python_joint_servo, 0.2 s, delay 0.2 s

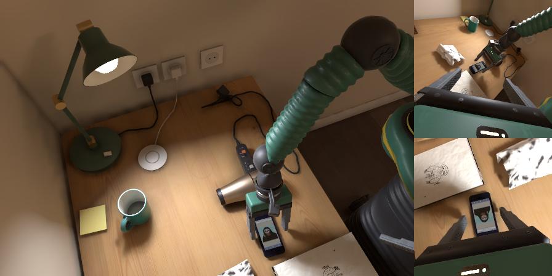R joints 27 52 20 105 18 28 69, 493 -174 31, 6 40 -91, 99 -15 0, 86. L joints -8 2 -7 139 75 43 72, 410 15 279, 31 -67 -67, -79 -57 21, 110. Torso joints 605. Base. Camera 733 -33 908, -20 -48 -86, -92 40 -1
right.servo_j([0.472, 0.912, 0.348, 1.834, 0.308, 0.488, 1.198])
right.gripper.move(0.086)
left.servo_j([-0.143, 0.027, -0.120, 2.430, 1.316, 0.759, 1.262])
left.gripper.move(0.110)
torso.move(0.605)
base.move(0.000, 0.000, 0.000)

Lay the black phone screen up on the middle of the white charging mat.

right.servo_j([0.465, 0.956, 0.354, 1.822, 0.314, 0.457, 1.187])
left.servo_j([-0.142, 0.027, -0.120, 2.430, 1.316, 0.760, 1.261])
